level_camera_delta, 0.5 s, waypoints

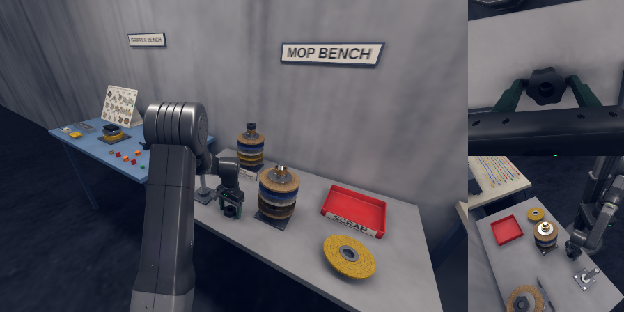R -16 619 605, 0 100 0, -81 0 59, 76. Camera 633, 0 50 87, 100 0 0

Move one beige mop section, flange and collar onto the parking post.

R505462499510505498500
